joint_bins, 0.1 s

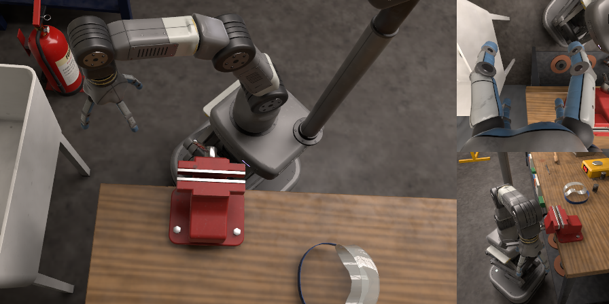R joints 25 20 57 0 104 -115, 365 -158 1019, 0 0 -100, 0 100 0, 126, tips 0 -73 123, 72 0 123, 0 72 123, -72 0 123. Torso joints 34. Camera 529 250 1854, -31 -18 -93, -72 69 10

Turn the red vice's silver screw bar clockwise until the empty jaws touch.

129 128 129 130 130 129 255 128 128 128 128 128 128 128 128 128 128 128 128 128
